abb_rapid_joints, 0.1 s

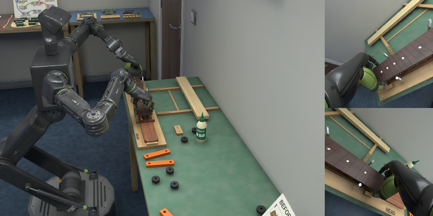R joints 74 59 -65 131 55 -88 65, 439 -205 77, 2 -1 -100, 100 3 2, 37, tips 15 11 124, 15 82 125, 6 45 63, -10 43 56, -22 42 51. L joints 118 61 -116 133 62 -70 79, 430 213 78, 2 1 -100, -100 -2 -2, 37, tips 15 -12 124, 15 -82 125, 6 -45 63, -10 -43 56, -22 -42 51. Torso joints 335. Base. Camera 276 -1684 916, 15 86 -48, 99 -17 0
T_ROB_R: MoveAbsJ [73.7,59.1,-64.9,131.0,55.4,-88.3,64.5], vmax, fine, tool0;
T_ROB_R: g_MoveTo 37.2;
T_ROB_R: Set_thumb [14.8,11.2,124.3];
T_ROB_R: Set_index [15.0,82.1,125.4];
T_ROB_R: Set_middle [6.0,44.7,63.2];
T_ROB_R: Set_ring [-10.1,42.7,55.7];
T_ROB_R: Set_little [-21.9,41.5,51.0];
T_ROB_L: MoveAbsJ [118.3,60.6,-115.6,132.7,61.8,-70.1,79.1], vmax, fine, tool0;
T_ROB_L: g_MoveTo 37.0;
T_ROB_L: Set_thumb [15.1,-11.6,124.4];
T_ROB_L: Set_index [14.6,-82.4,125.4];
T_ROB_L: Set_middle [6.3,-44.8,62.8];
T_ROB_L: Set_ring [-10.0,-43.2,55.8];
T_ROB_L: Set_little [-21.7,-41.7,51.2];
Set_torso [335.4];
Set_base [0.0,0.0,0.0];

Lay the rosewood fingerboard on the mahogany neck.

T_ROB_R: MoveAbsJ [73.5,59.0,-65.1,130.8,55.1,-88.1,64.5], vmax, fine, tool0;
T_ROB_R: g_MoveTo 21.9;
T_ROB_R: Set_thumb [16.0,36.1,120.4];
T_ROB_R: Set_index [17.2,57.1,121.4];
T_ROB_R: Set_middle [6.0,44.8,63.2];
T_ROB_R: Set_ring [-10.2,42.9,55.3];
T_ROB_R: Set_little [-21.5,41.5,51.1];
T_ROB_L: MoveAbsJ [118.1,60.7,-115.7,132.7,61.4,-70.0,79.2], vmax, fine, tool0;
T_ROB_L: g_MoveTo 22.1;
T_ROB_L: Set_thumb [17.0,-37.5,120.4];
T_ROB_L: Set_index [17.0,-58.1,121.5];
T_ROB_L: Set_middle [6.3,-44.3,63.1];
T_ROB_L: Set_ring [-9.9,-42.8,55.7];
T_ROB_L: Set_little [-21.1,-40.9,51.8];
Set_base [-0.2,0.2,0.0];
